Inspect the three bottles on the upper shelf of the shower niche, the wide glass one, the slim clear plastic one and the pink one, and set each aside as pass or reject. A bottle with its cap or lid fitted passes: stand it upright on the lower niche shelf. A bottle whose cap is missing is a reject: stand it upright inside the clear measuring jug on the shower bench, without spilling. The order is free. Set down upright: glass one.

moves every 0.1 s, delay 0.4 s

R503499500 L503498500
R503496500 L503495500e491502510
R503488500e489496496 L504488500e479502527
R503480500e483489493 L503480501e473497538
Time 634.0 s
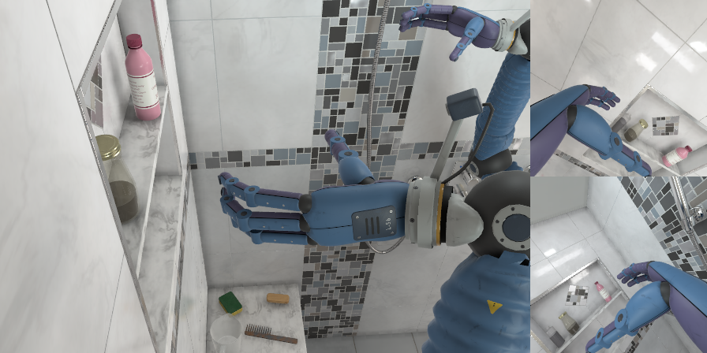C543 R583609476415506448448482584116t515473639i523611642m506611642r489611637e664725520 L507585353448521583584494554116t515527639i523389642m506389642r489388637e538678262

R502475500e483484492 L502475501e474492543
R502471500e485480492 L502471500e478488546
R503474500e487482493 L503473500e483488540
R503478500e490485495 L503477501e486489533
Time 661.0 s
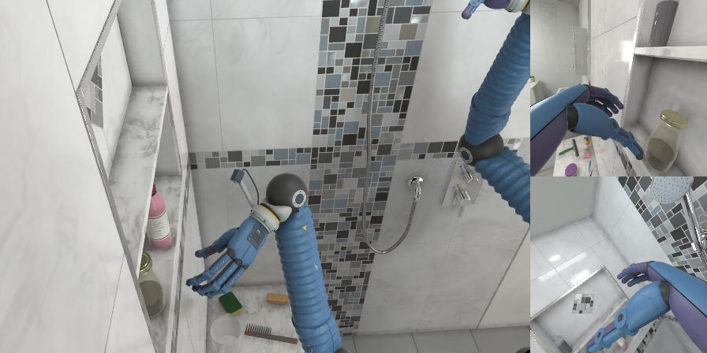C543 R583588477415506448448482584116t515473639i523611642m506611642r489612637e650708513 L467696402419558488500521598078t515505642i523412643m506412642r490411638e542782391

Lt500503500i499497500m500506499r500502500
Lt500510500i497489501m499525489r499517496
Lt500517498i494482500m499547465r500548473
Lt500518497i493482499m500545449r501554446
Lt500515496m501525458r501535442
Lt500507498i498495499m501508479
Li499498500m501502491r501501486
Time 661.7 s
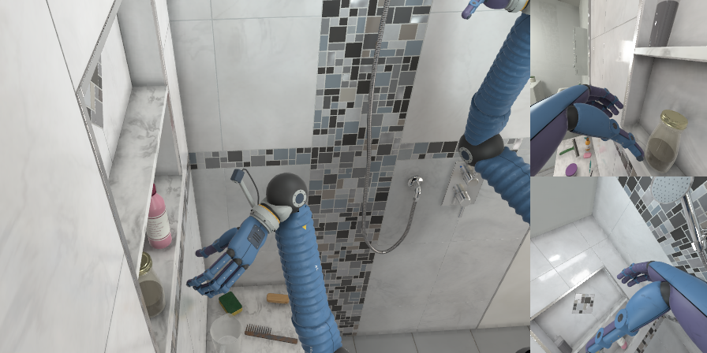C543 R584588477415506449448482584116t515473639i523611642m506611642r489612637e650708513 L467696402419558488500521598079t515508642i522408643m506421639r490416637e542782391

Lm501501493r501500495
L501497497t500497501i500503500
L500489496500498501500t500494502i500507500e502494505
L499479494500497501500t500491502i500509500e499485507
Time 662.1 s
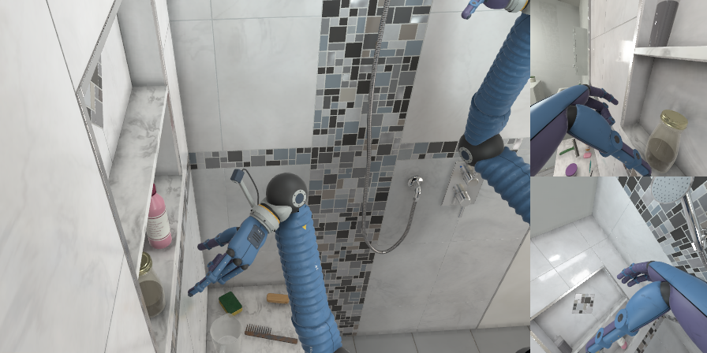C543 R583588477415506449448482584116t515473639i523611642m506611642r489612637e650708513 L467696402419558488500521598085t515527639i515390642m506465587r490469575e542782391

L498466492500495501500t500490502i500510500e495473509
L496457490500493502500t500490502i500510500e494464511
L496449489500491503500t500491503i500511500
L496445489500491503500t500489501i500511500
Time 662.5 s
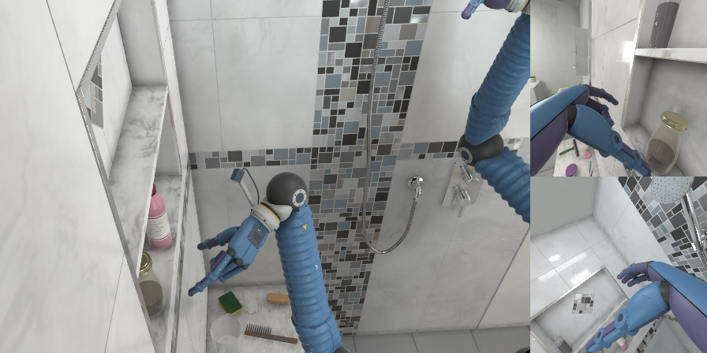C543 R583588477415506449448482584116t515473639i523611642m506611642r489612637e650708513 L467695402419557487499521598080t515525640i515393642m507466581r491469570e542781391

L496444488500491503500t500489499i500511500
L496444488500491503500t499492498i500511500
L496444487500491503500t500499499i500510500
L496444488500492503500t500497498i500511500
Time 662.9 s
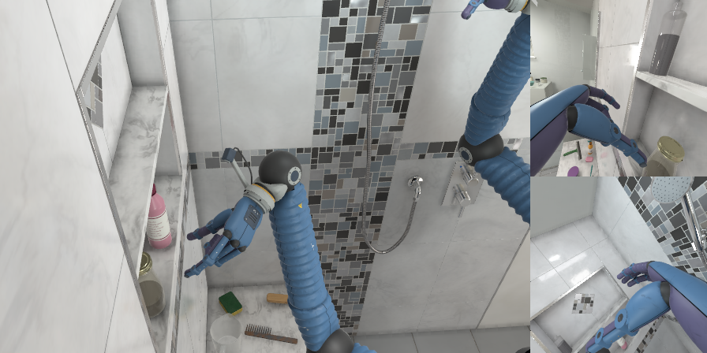C543 R583588477415506449448482584116t515473639i523611642m506611642r489612637e650708513 L466678399419555479489521597061t515512643i515406642m507466580r491469570e539766395

L496444488500492503500t500494499i500511500
L496444488500491503500t500493501i500511500
L495444488500491503500t500492501i500505500
L495445488500492503500t500490501i500505500
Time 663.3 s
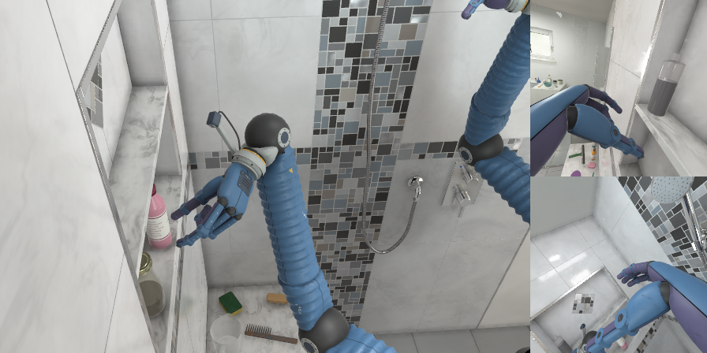C543 R583588477415506449448482584116t515473639i523611642m506611642r489612637e650708513 L464655394421552468475520595047t514504644i515420642m507466580r491469570e534744395

L496450488500493503500t500489501e509445496
L498457490500494503500t499489501e512452498
L499469494500496502500t499500500i500502500m500501500e511464499
L499480495500498501500t499498500i500504499m500501498r500500498e507477498
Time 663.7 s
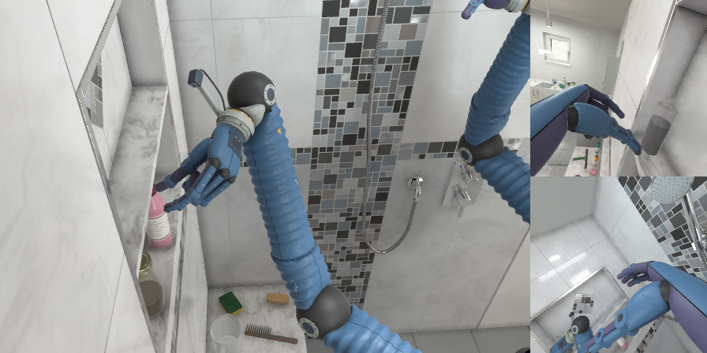C543 R583588477415506449448482584116t515473639i523611642m506611642r489612637e650708513 L462631389425549457461519590034t515498643i515433642m507466580r491469570e533719392

L499491496t499500500i500499500m500501500r500500501e504491500
Lt499496500i500499500r500500501
L500499498t499495500
hold
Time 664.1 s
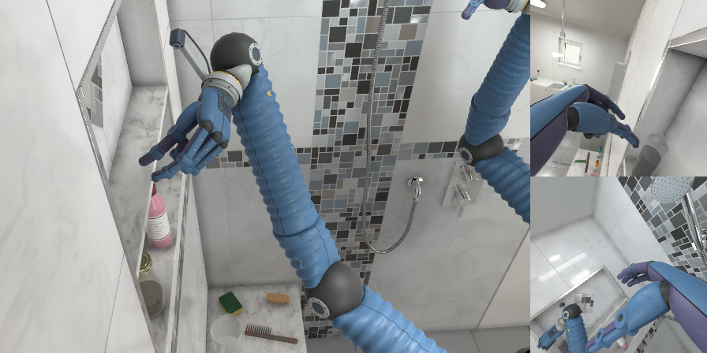C543 R583588477415506449448482584116t515473639i523611642m506611642r489612637e650708513 L461615386427547450453518586024t516489644i515435642m507464580r491469570e536698390

Lt499495500
Lt499495500
Lt499495500
L500499497i500504499m500502499r500500499
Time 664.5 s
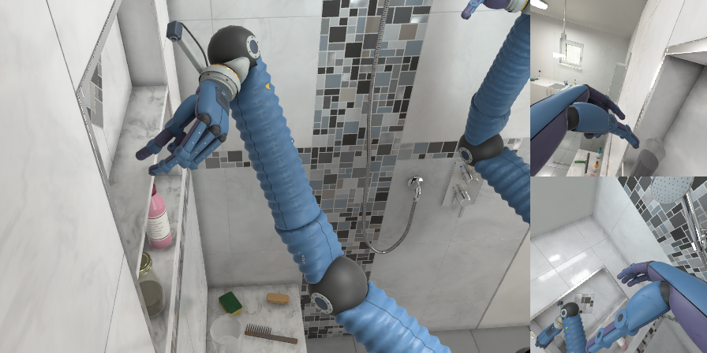C543 R583588477415506449448482584116t515473639i523611642m506611642r489612637e650708513 L460612385428547449452518586024t516489644i515436642m507464580r491469571e537696390

Lt498499500i500499500m500502501r500500499
Lt498498500i500501500
Li500498501r500500501
Lr500500501
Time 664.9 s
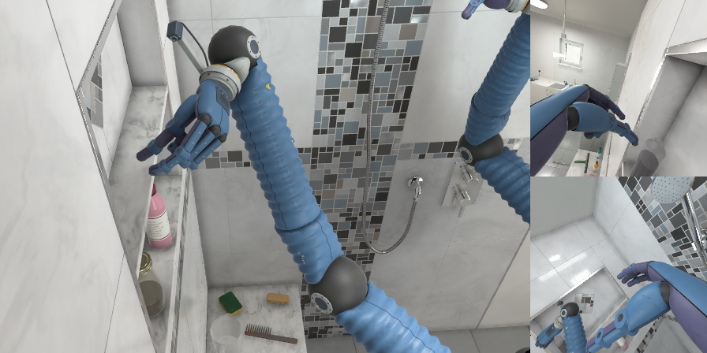C543 R583588477415506449448482584116t515473639i523611642m506611642r489612637e650708513 L460611385428547449452518586020t517485644i515436642m506464580r491469571e537696390

Li500499500
L497500497
L489503496
L480507494
L472510492
L471511492
